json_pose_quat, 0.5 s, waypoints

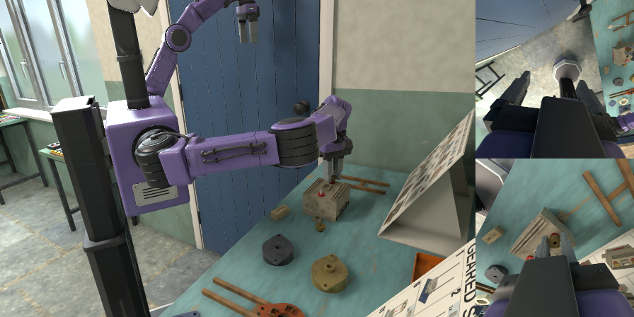R 578 -164 94, 0 0 -100, 100 -1 0, 24. L 509 300 503, 0 0 -100, 0 -100 0, 94. Base. Camera 25 -925 543, 29 88 -37, 94 -34 -8
{"right": {"position": [0.578, -0.164, 0.094], "rotation": [0.001, -0.711, -0.703, 0.000], "gripper": 0.024}, "left": {"position": [0.509, 0.300, 0.503], "rotation": [0.000, -1.000, 0.001, 0.000], "gripper": 0.094}, "base": [0.000, 0.000, 0.000]}

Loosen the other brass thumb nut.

{"right": {"rotation": [0.001, -0.161, -0.987, 0.001], "gripper": 0.000}, "left": {"position": [0.508, 0.300, 0.502]}, "base": [0.001, 0.000, 0.000]}
